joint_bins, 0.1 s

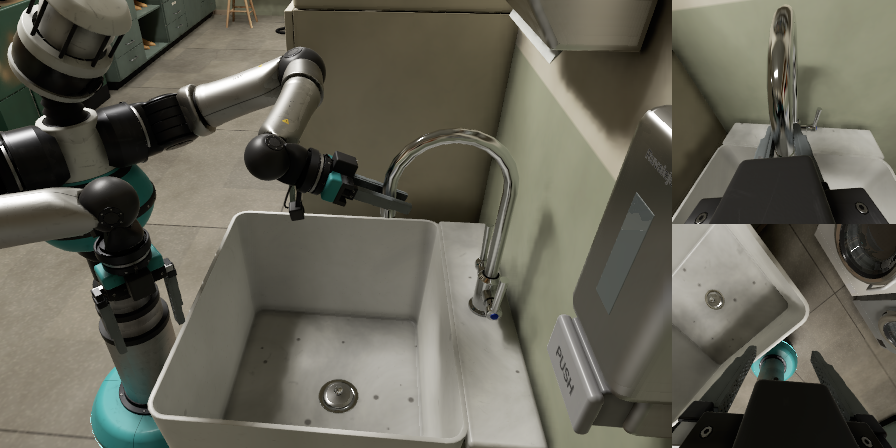R joints 109 29 -99 105 -74 86 -106, 374 -44 409, 0 0 -100, 0 -100 0, 80. L joints 124 49 -120 110 47 -103 108, 501 356 537, 51 76 -40, 83 -56 0, 23. Torso joints 172. Camera 949 -153 971, -63 52 -58, 64 77 0

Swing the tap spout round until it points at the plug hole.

128 128 128 128 128 128 128 255 128 129 128 129 128 128 128 56 128
